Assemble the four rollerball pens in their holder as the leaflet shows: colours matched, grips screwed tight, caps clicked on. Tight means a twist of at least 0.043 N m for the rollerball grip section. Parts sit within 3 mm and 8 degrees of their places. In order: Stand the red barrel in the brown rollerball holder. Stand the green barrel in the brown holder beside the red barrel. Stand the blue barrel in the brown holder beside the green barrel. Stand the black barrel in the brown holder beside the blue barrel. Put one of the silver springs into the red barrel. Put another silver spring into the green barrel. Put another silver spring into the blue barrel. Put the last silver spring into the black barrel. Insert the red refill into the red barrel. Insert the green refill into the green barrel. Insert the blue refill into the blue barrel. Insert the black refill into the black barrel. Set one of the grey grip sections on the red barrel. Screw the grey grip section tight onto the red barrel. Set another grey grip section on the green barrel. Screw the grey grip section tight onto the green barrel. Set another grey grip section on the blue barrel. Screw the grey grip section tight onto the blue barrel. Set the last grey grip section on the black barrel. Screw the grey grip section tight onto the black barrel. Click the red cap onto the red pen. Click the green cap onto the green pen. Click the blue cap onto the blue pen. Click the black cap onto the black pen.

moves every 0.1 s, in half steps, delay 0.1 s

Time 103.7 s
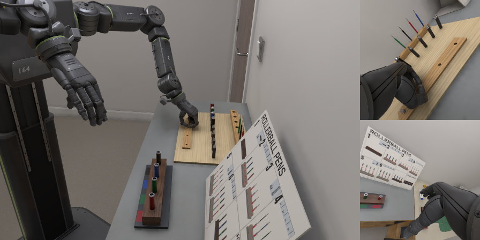C528 R451569386500600500581500442080t513490603i518589604m503590605r489590602l476588586e363516367 L511652520500600500406500533001t515471590i515452592m505463562r491467556l482467550e468554577

Lt500497500i501505499
Lt500501500i500501499
Lt500498498i500502498m500500499r500499499
Lt500496497i500503497m500500497r500500497l501500498
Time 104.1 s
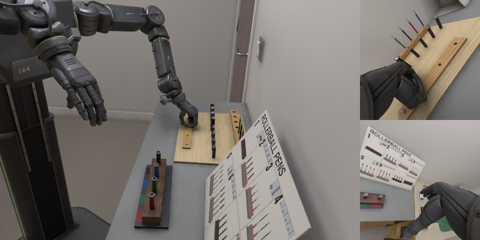C528 R451569386500600500581500442080t513490603i518589604m503590605r489590602l476588586e363516367 L511652520500600500406500533000t515471591i516455592m505463562r491467556l482467550e468554577

hold
Lt501496499i501504499m500500497r500500497
Lm500500497l501500498
Lr500500498
